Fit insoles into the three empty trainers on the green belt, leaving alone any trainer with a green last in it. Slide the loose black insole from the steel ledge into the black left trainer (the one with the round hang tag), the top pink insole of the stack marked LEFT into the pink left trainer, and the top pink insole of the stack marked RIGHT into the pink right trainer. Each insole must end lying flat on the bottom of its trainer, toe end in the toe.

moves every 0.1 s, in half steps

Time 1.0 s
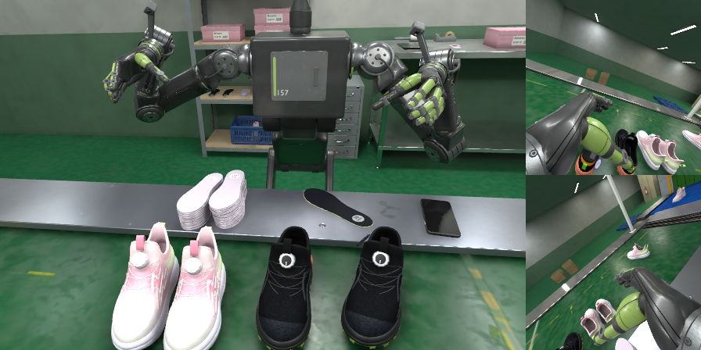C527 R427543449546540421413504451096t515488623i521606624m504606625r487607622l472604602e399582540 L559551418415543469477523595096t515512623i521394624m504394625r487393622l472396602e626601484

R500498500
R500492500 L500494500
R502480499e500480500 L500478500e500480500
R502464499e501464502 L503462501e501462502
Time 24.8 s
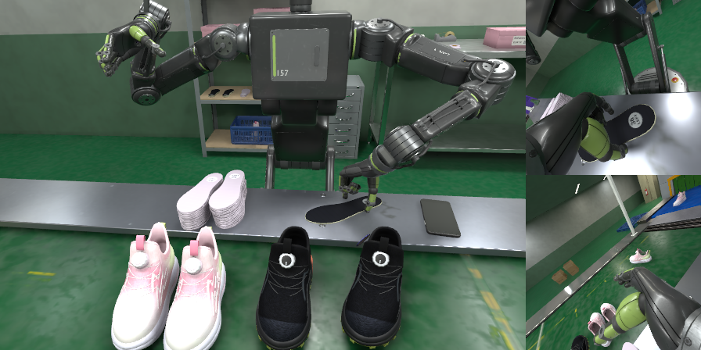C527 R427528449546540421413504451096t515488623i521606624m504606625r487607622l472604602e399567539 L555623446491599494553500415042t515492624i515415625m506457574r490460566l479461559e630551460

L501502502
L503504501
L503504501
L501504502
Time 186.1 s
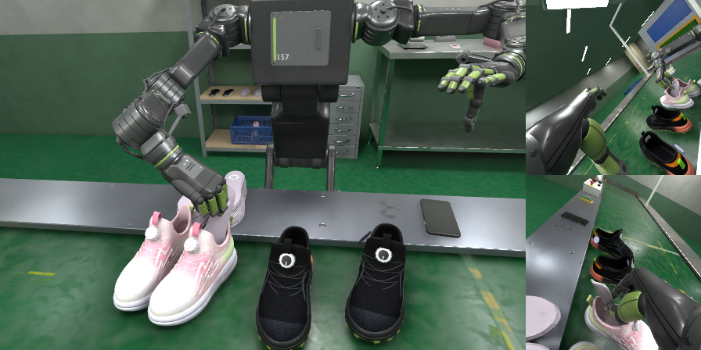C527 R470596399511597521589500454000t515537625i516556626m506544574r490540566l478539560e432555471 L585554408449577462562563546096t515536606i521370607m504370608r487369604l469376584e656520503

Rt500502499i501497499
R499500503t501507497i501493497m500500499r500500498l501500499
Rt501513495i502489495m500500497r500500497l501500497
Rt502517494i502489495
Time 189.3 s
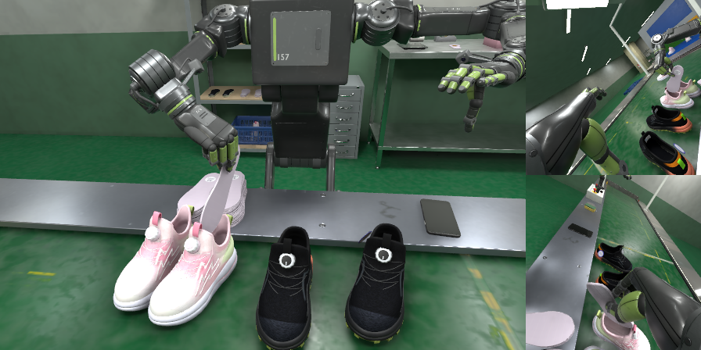C527 R476576411508599515589500455000t515539624i517554626m506545564r490543557l478541552e423555478 L585554408449577462562563546096t515536606i521370607m504370608r487369604l469376584e656520503

R515492538479488508500
R513492536478486509500
R513494536478486509500
R512494535479488508500
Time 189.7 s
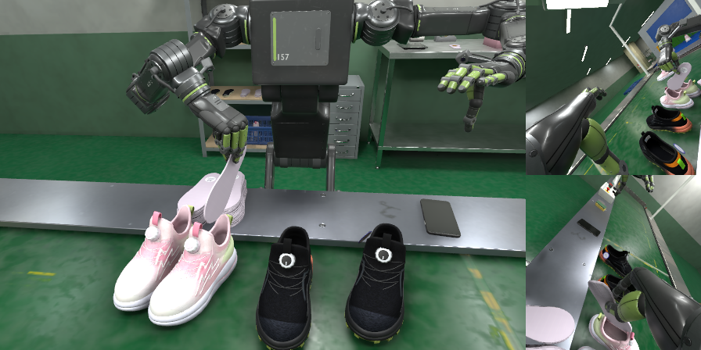C527 R479575419500600499593500464000t516539624i517555626m506544565r490543558l479541553e419557483 L585553408449577462562563546096t515536606i521370607m504370608r487369604l469376584e656520503

R508496524487494506500
hold
hold
hold
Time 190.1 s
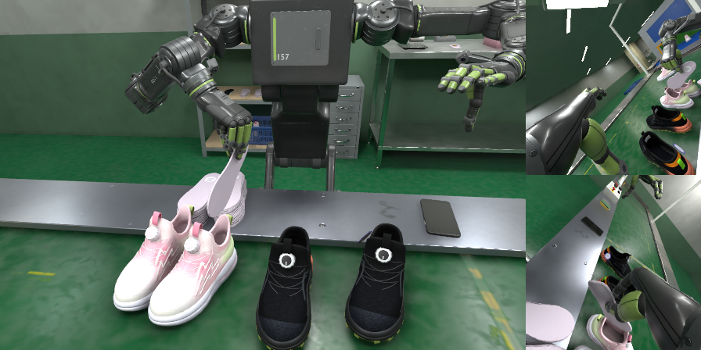C527 R480575421497600493594500466000t516539624i517555626m506544565r490543558l479541553e417557485 L585554408449577462562563546096t515536606i521370607m504370608r487369604l469376584e656520502

hold
R494508528487496494500e474508538
R490520551474494488500
R486524563468494487500
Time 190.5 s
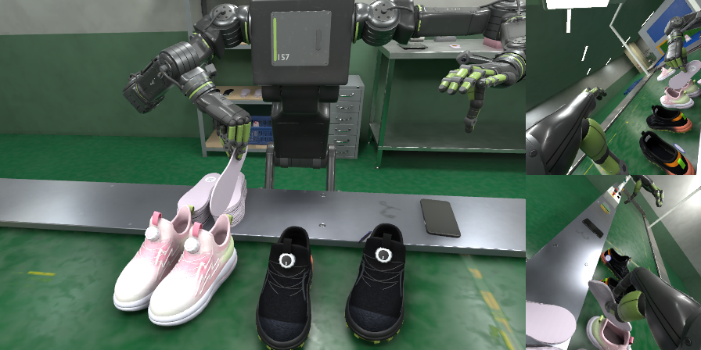C527 R479577426502599484595493469000t516539624i517555626m506544565r490543558l479541553e412560493 L585554408449577462562563546096t515536606i521370607m504370608r487369604l469376584e656520503

R486524563468492487500r500500499
R487526562470492486500
R488528560470492486500t501507498i501492497m500501499l500500499
R488526560468492487500t501508497i501490496r500500499
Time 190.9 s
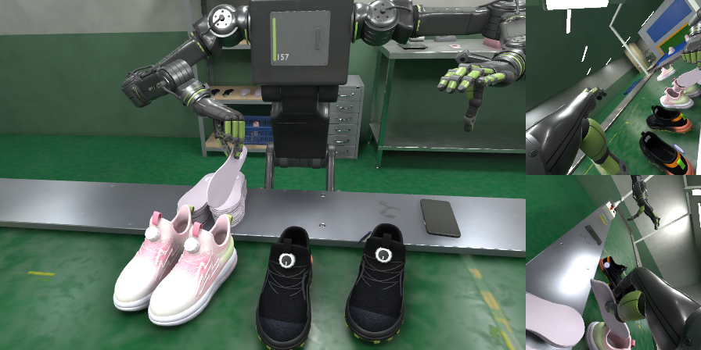C527 R477583438513591461595477477000t516539624i517554626m506544565r490542558l479541553e403561517 L585553408449577462562563546096t515536606i521370607m504370608r487369604l469376584e656521502

R488526560468492487500t502509497i502489496m500501498l500501499
R489526561470492486500t502505499i501494498r500501499
R491526560472494485500t502504499
R492528559480496484500m500500501l500499500e498476579
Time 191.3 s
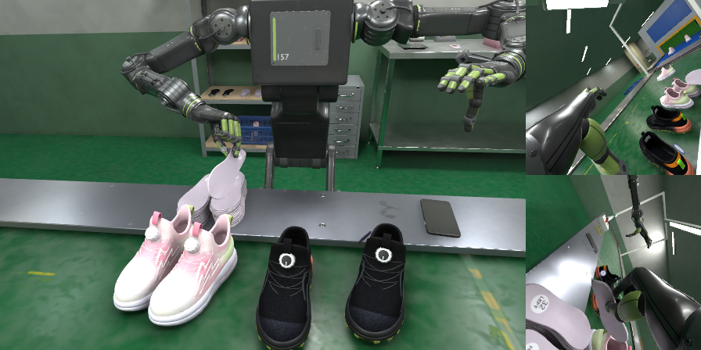C527 R475588450524578443592463489000t516539624i516554625m506545563r490543557l478542552e397552539 L585553408449577462562563546096t515536606i521370607m504370608r487369604l469376584e656521502

R496532557490500485500t501507497i501492497
R497532556495500484500t501508497i501491497m500499500
R497530559498500485500t502510497i502489496m500500499l501501499
R495530560499500484500t502511496i502488495r500500499
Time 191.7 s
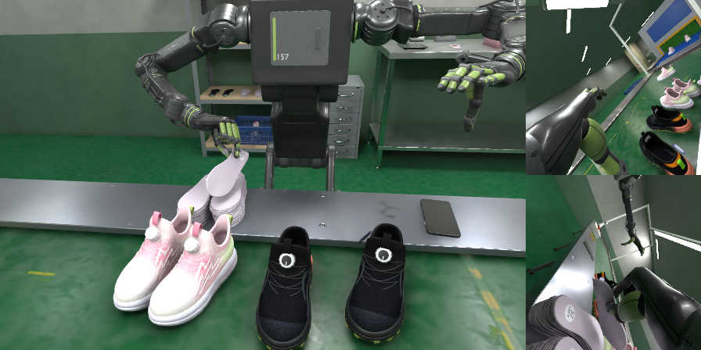C527 R475594463533571439587452491000t516540624i516554625m507545563r490543557l478541552e403556557 L585553408449577462562563546096t515536606i521370607m504370608r487369604l469376584e656521502

R496530554498500485500t502512496i502487495
R498526534498498489500
R501520513500498496500
R499518503501500497500t501509497i502489496
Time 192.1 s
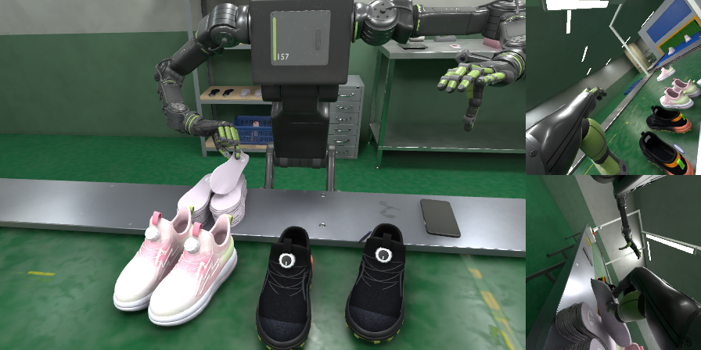C527 R474599470539568438583445492000t516540624i516554625m507545563r490543556l479542551e413562569 L585553409449577462562563546096t515536606i521370607m504370608r487369604l469376584e656521502

R498516501t501505498i501493497
R498510501t501504499i501495498m500500501r500500501l500499501
Rr500499501
R500500500
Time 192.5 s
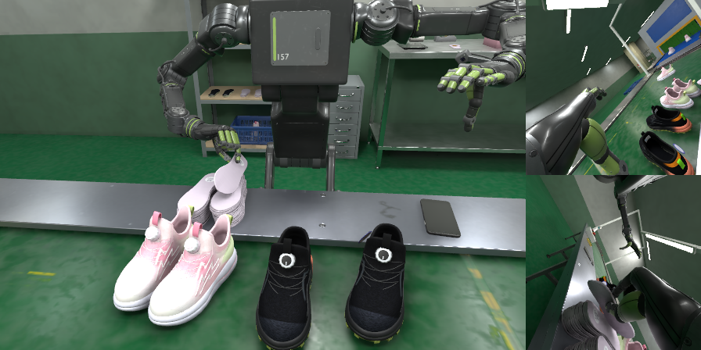C527 R474602471540567438583444492000t516539624i516554625m507545564r490543557l478541551e415564569 L585553408449577462562563546096t515536606i521370607m504370608r487369604l469376584e656520502

Rm500499501r500499501l500500501
hold
hold
R499500498
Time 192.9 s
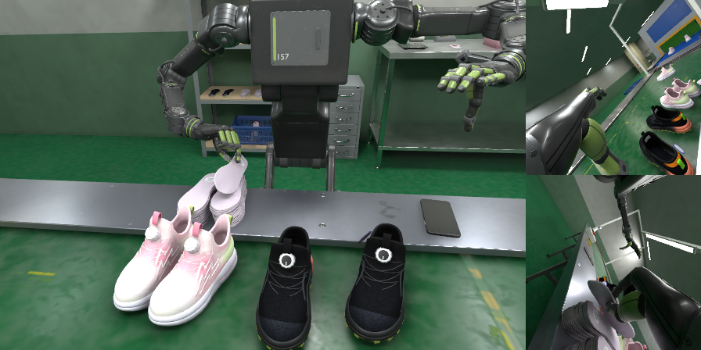C527 R474602470540567438583444492000t516539624i516554625m507544565r490542558l478541552e414564569 L585553408449577462562563546096t515536606i521370607m504370608r487369604l469376584e656520502

hold
hold
hold
R496506500499500491500t501508497i502490496l501500500
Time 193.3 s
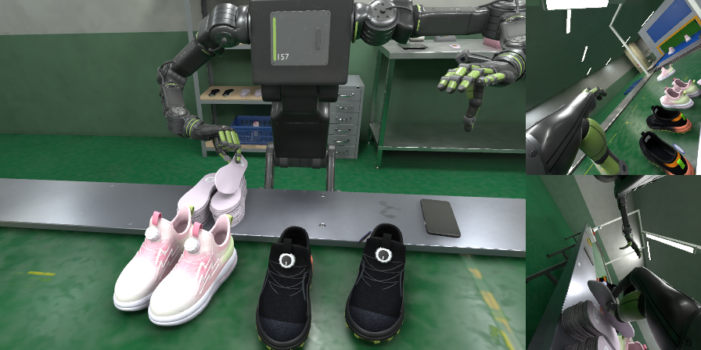C527 R474602470540567438583444492000t516539624i516554625m507544565r490542558l478541552e414564569 L585553408449577462562563546096t515536606i521370607m504370608r487369604l469376584e656520502

R491512501497500481500t501511496i502488495
R489512502497500476500i502488495m500501499r499501499l500500499e535534506
R491510501496500479500t501509497i501491496r500501499e527528502
R494506499497500488500t500503499i500497499m500500499r500500499e516516499
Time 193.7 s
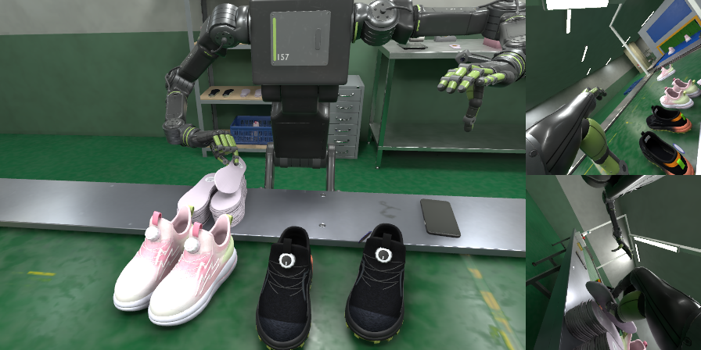C527 R473604471548560437574433493000t516540624i517554625m507545564r490542557l478541552e421571571 L585553408449577462562563546096t515536606i521370607m504370608r487369604l469376584e656521502

R497502499500500496500t500499500i500501500m500499501r500499501l500500501
Rt500496500i500503500m500499501r500499501
Ri500503500
hold
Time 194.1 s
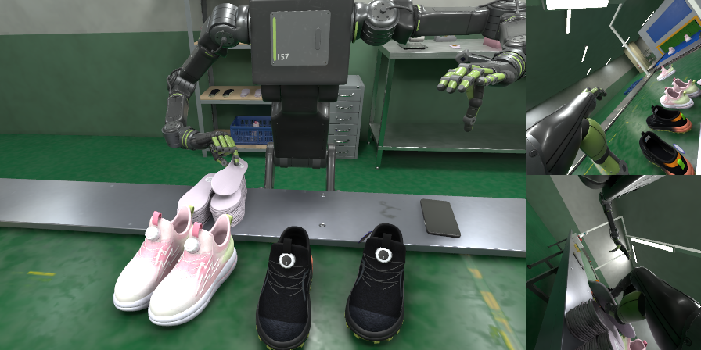C527 R473605470551558436572431494000t516537624i516556625m507544565r490542558l478541552e422571571 L585553408449577462562563546096t515536606i521370607m504370608r487369604l469376584e656520502

hold
Rt500499500i500501500
hold
hold
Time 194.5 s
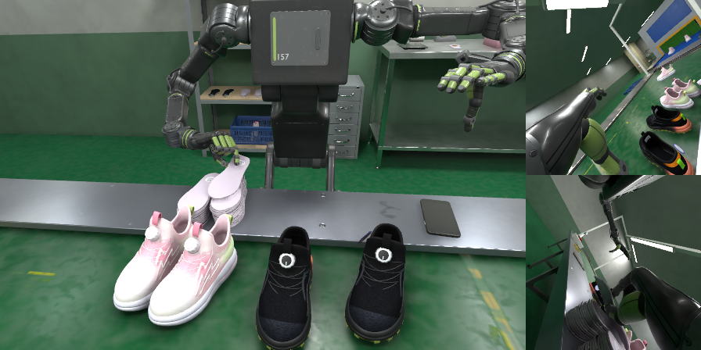C527 R473605470550558436572431494001t516535624i516558625m507544565r490542558l478541553e422571571 L585553408449577462562563546096t515536606i521370607m504370608r487369604l469376584e656521502

hold
R482494502t500496500i499505500m500500502r500500502l501500501
R465490505t500495500r500498503l500500502
R459488507t499495500i499505500m500498504r500497504l501498505
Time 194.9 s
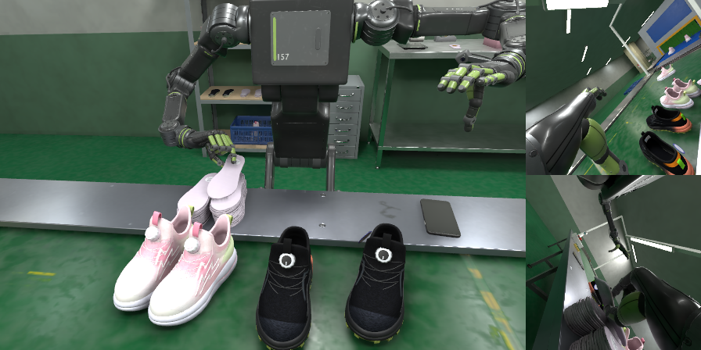C527 R469604471550558436572431494006t516532624i516561625m507544566r490541559l478541553e421570571 L585553408449577462562563546096t515536606i521370607m504370608r487369604l469376584e656521502

R463488505m500498505r500498504
R478492502r500500502l500499502
R493498500r500500502l500500502
Rm500500502r500500502
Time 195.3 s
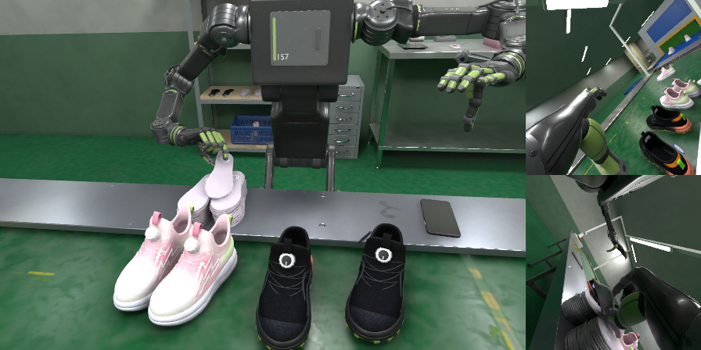C527 R464602472550558436572431494009t515529624i515564625m507542571r490539563l478540557e420569572 L585553408449577462562563546096t515536606i521370607m504370608r487369604l469376584e656521502

Rr500500502
R501500502l501500501
R510502505m499501501r500501501
R523504509r500501501
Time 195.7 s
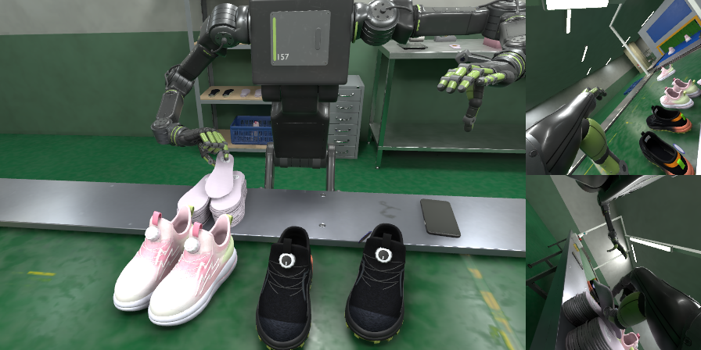C527 R465603472550558436572431494009t515529624i515564625m507542572r490539565l479539559e421569572 L585553408449577462562563546096t515536606i521370607m504370608r487369604l469376584e656521502

R526504512m500501501e505498508
R525504513m500501501
R520504516m500501501
R513504520
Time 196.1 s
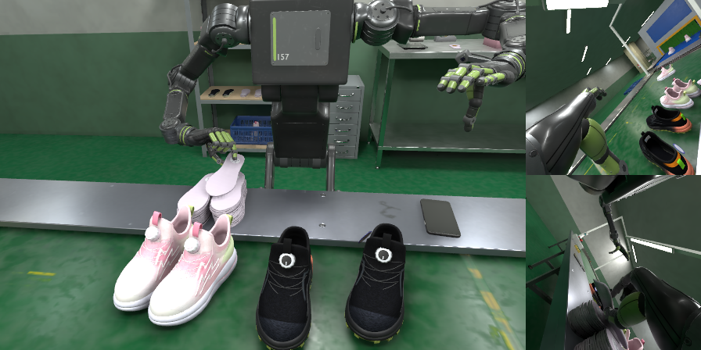C527 R471604475550558436572431494009t515529624i515564625m506543573r490540566l479539559e423569575 L585553408449577462562563546096t515536606i521370607m504370608r487369604l469376584e656521502

R510504520
R509504518
R506502513
hold
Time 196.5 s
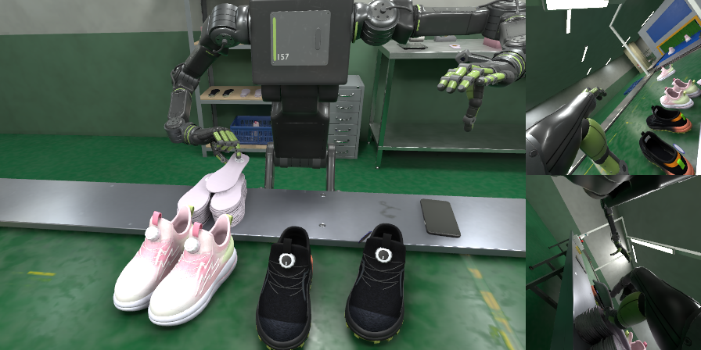C527 R473605479550558436572431494010t515529624i515564625m506543574r490540566l479539559e425568578 L585553408449577462562563546096t515536606i521370607m504370608r487369604l469376584e656521502

hold
hold
R502500499507498503500t500493500i500507500
R504500500511498507500
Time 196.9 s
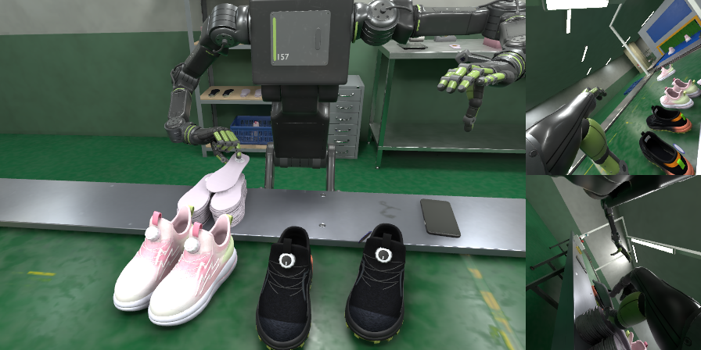C527 R473605479550560437572431493011t515528624i515565625m506544574r490540566l479539559e424567578 L585553408449577462562563546096t515536606i521370607m504370608r487369604l469376584e656521502

R504500500514498510500t500492500i500508500
R503504498514498510500t500494500i499506500e463474483
R505504497515498509500t500495500i499506500
R505506497515498509500t500494500i500506500
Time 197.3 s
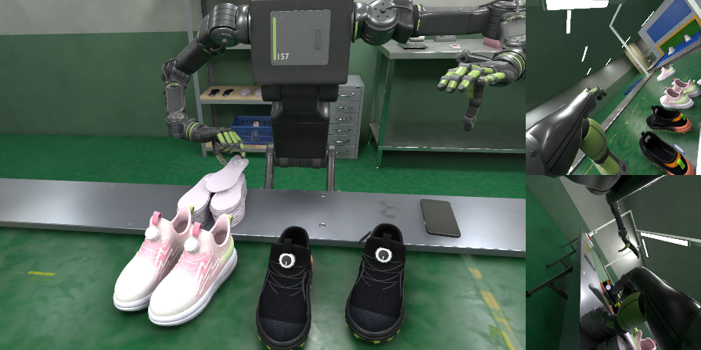C527 R474606479546570445578438487025t515519624i515575625m506544574r490540566l479539559e416562574 L585553408449577462562563546096t515536606i521370607m504370608r487369604l469376584e656520502

R505506497514498510500
R505506497513498509500t500495500i500505500
R505504497513498509500t500496500
R505506497514500510500t500495500i500505500
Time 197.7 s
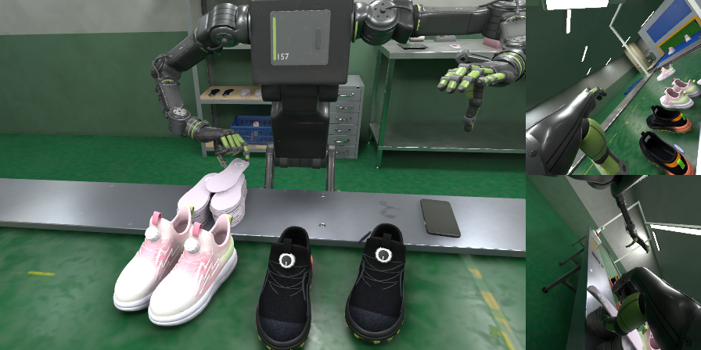C527 R475608478542578453582446482034t515514624i515581625m506544574r490540566l479539559e409558568 L585553408449577462562563546096t515536606i521370607m504370608r487369604l469376584e656520502

R503506498515500509500t500496500i500504500
R501506497514498508500t500495500i500505500
R498504497514498510500t500496500i500504500
R498500497514498510500t500495500i500504500
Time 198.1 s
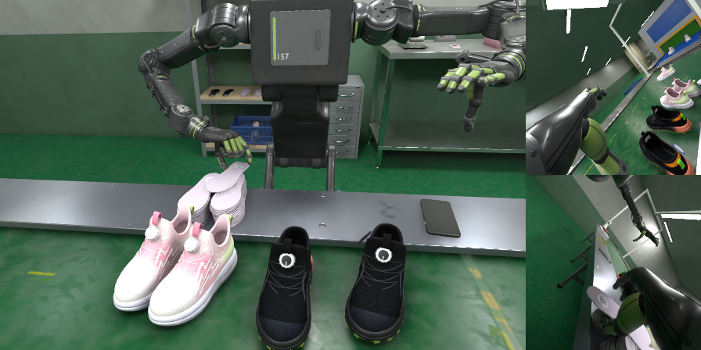C527 R476610478536586463586454477042t515508624i515586625m506544574r490540566l479539559e402552559 L585553408449577462562563546096t515536606i521370607m504370608r487369604l469376584e656520502

R499498498514498508500t500496500i500504500e468464449
R499498498514498508500t500496500i500504500
R499498498514498510500t500496500i500504500
R501498497514498510500
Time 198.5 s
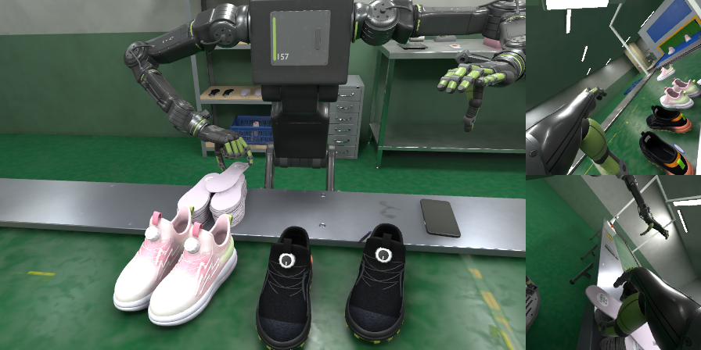C527 R475610478530591473589463474049t515503624i515591625m506544574r490540566l479539559e396545549 L585553408449577462562563546096t515536606i521370607m504370608r487369604l469376584e656520502

R501500497513498509500
R499500498513498509500
R499500498509500506500
hold
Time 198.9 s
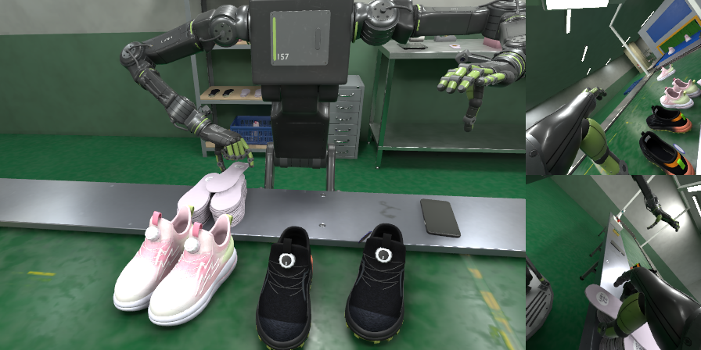C527 R475610478525595481592471472051t515502624i515592625m506544574r490540566l479539559e395545545 L585553408449577462562563546096t515536606i521370607m504370608r487369604l469376584e656520502

R499498503
hold
R500500500501500502500t500501500i500499500
R502504499504502510500
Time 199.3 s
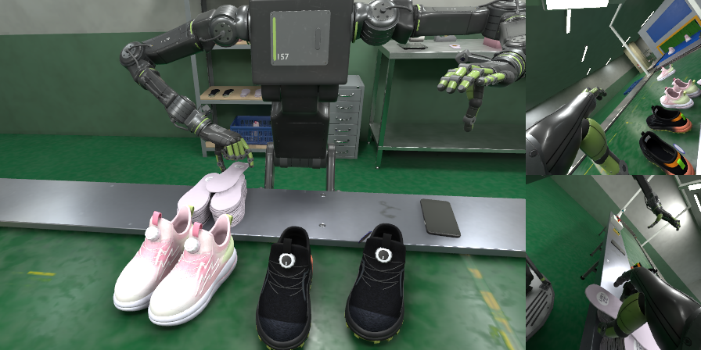C527 R475610478524595482592472472051t515502624i515592625m506544574r490540566l479539559e395545544 L585553408449577462562563546096t515536606i521370607m504370608r487369604l469376584e656520502

R503506498507504519500
R503506498508506524500
R502508496509508525500
R502508496509508525500
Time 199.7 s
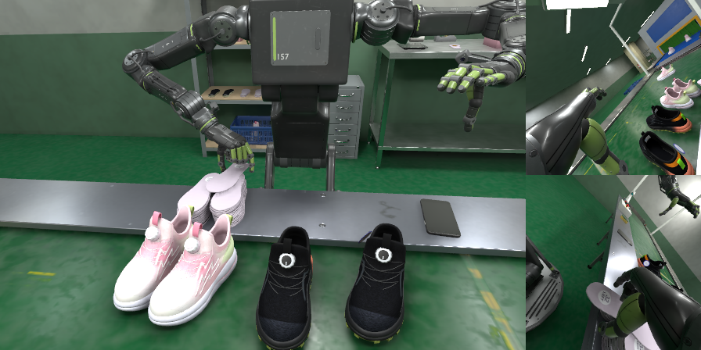C527 R475612478508599487594488467050t515503624i515591625m506544574r490540566l479539559e397552542 L585553408449577462562563546096t515536606i521370607m504370608r487369604l469376584e656520502

R502506496507506522500
R501504497504504514500
hold
hold
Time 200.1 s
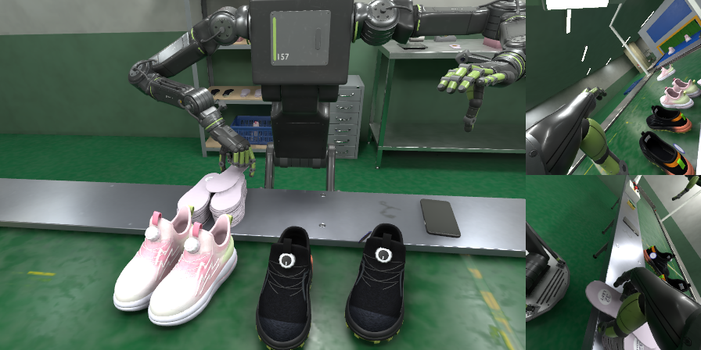C527 R475614477496599490593500464050t515503624i515591625m506544574r490540566l479539559e400559540 L585553408449577462562563546096t515536606i521370607m504370608r487369604l469376584e656520502

Rt500507500i500493500
Rt500513500i500487500
Rt500513500i500487500
Rt500501500i500497500
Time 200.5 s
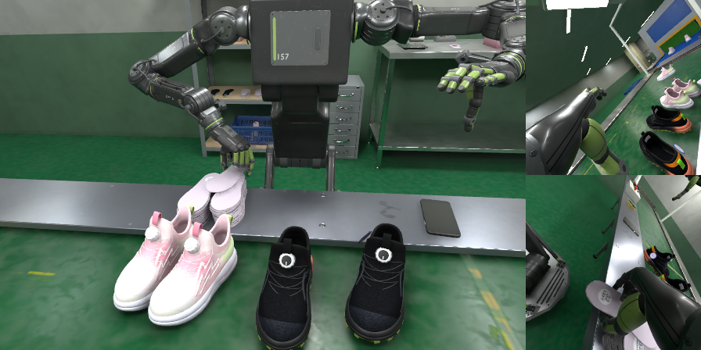C527 R475614477497599490593500464033t515513624i515580625m506544574r490540566l479539559e400559541 L585553408449577462562563546096t515536606i521370607m504370608r487369604l469376584e656520502

Rt501507500i501493500m500500499r500500499
Rt500502500i500496500m500500501r500500501
Rm500500501
Rt500505499i500494499m500500501r499500500
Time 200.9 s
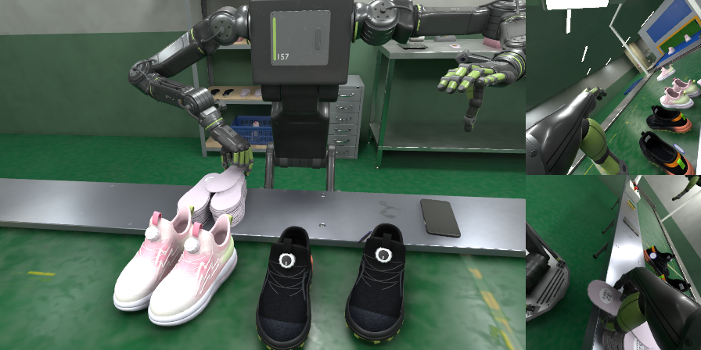C527 R475614477497599490593500464029t515516624i515576625m506544574r490540566l479539559e400559541 L585553408449577462562563546096t515536606i521370607m504370608r487369604l469376584e656520502

Rt502517498i502483497m500500497r500500497l500500498
Rt502527494i503473493
Ri503478494m500500497r500500497l500500497
Rt500516496i501486496m500500497r500500497
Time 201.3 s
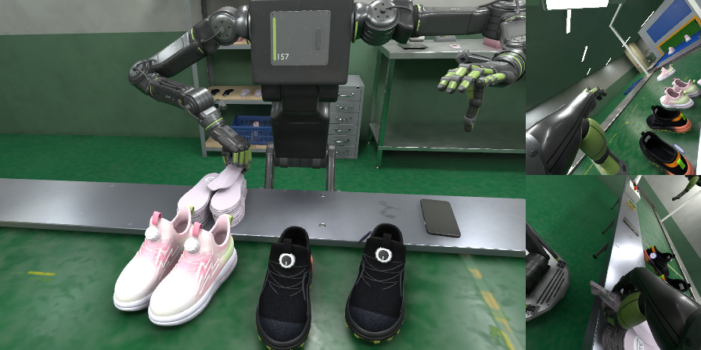C527 R475614477497599490593500464009t516529622i517563623m506544571r490540564l479540557e400559541 L585553408449577462562563546096t515536606i521370607m504370608r487369604l469376584e656520502

Rt500506500i500495500m500500497r500500497l501501498
Rt500500501i499500501m500500497r500500497l501501498
Rt500496502i499505502m500500497r500500497l500501498
Rt500496501i499504501r500501498l500500498
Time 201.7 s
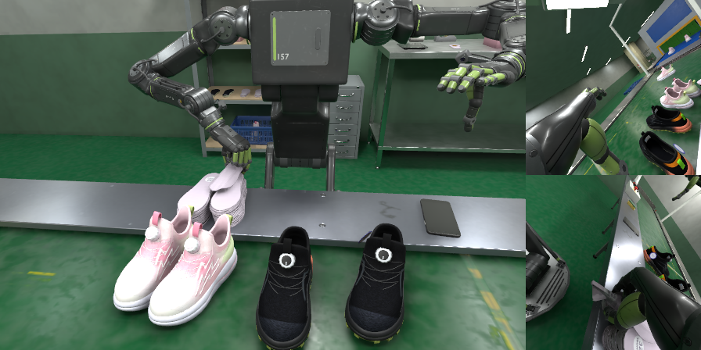C527 R475614477497599490593500464012t516528623i516564624m506544567r490540560l479541554e400558541 L585553408449577462562563546096t515536606i521370607m504370608r487369604l469376584e656520502

R500492500t500498500
R500486500t500499500i500499500m500500502r500501501l500500501
R498482501i500499500m500500503r500501502
R498480501i500499500m500500502r500500502l500500502
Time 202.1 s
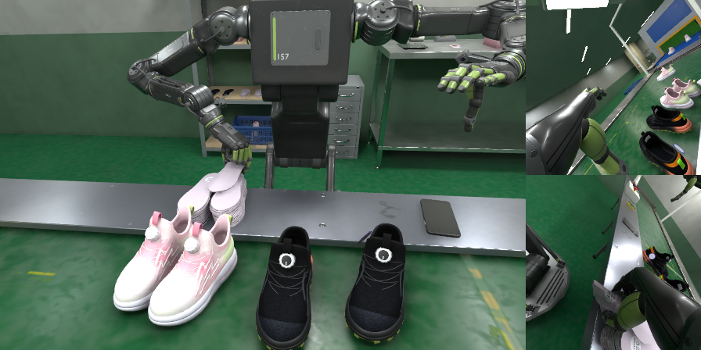C527 R475611477496599490593500464020t515522624i515569625m506544567r490541560l478541554e400557540 L585553408449577462562563546096t515536606i521370607m504370608r487369604l469376584e656520502

R500480500t500501500i500499500m500500499r500500499l500499500
R500482500t500503500m500500506r500499505l500498505
R498484501t500508499i501493499m500500505r500500504l501499504
R498486501t501514497i502488497m500500502r499500501l501500501
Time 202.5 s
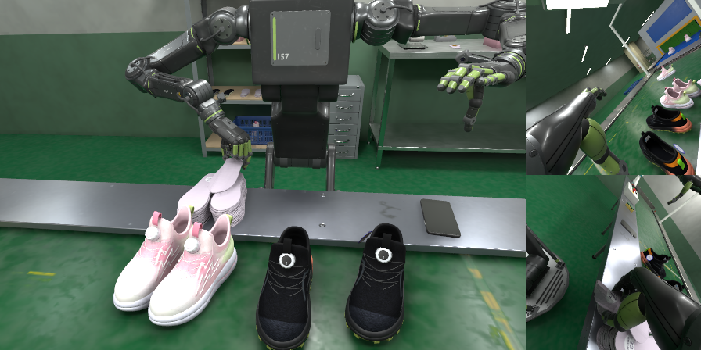C527 R475608477497599490593500464019t515522625i515570625m506543572r491540564l479539558e399556539 L585553408449577462562563546096t515536606i521370607m504370608r487369604l469376584e656520502

R498484501t501516496i502484496m500500497r500500497l501501497
R500482500t501511497i501489497r500500497
R500480500t500508498m500500497r500500497l500500498
R500480500t500506499i500494499m500500497r500500497l500500498
